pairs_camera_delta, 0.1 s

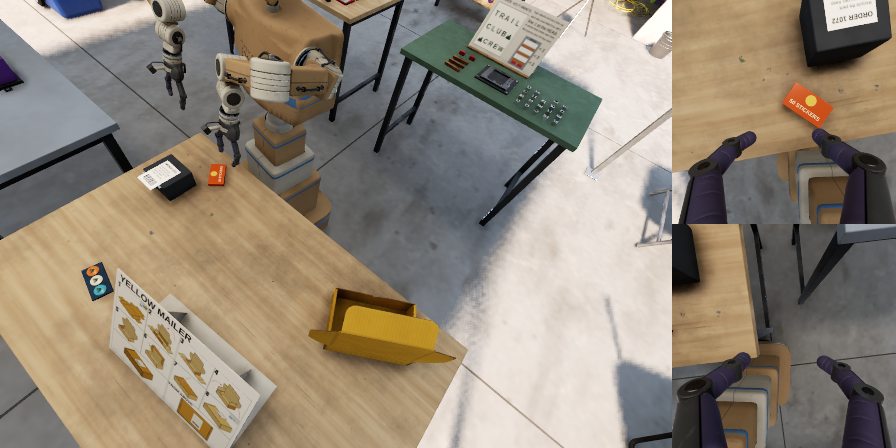R -613 -481 1167, -30 62 73, -65 -69 32, 77, tips 0 -47 146, 0 47 147. L -376 -236 1054, -30 62 73, -66 -69 31, 65, tips 0 41 146, 0 -40 147. Base. Camera 952, 15 -52 -84

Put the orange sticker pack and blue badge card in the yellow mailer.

R: position x=+1 y=+0 z=+0 rotation rx=+0.0 ry=-0.1 rz=+0.0 grip=+1 thumb thumb_x=+0 thumb_y=+0 thumb_z=+0 index index_x=+0 index_y=+0 index_z=+0 | L: position x=-10 y=+3 z=+1 rotation rx=+1.8 ry=-4.2 rz=-7.2 grip=+23 thumb thumb_x=+0 thumb_y=+15 thumb_z=+0 index index_x=+0 index_y=-15 index_z=+0 | base forward=+0 left=+0 turn_left=+0.0
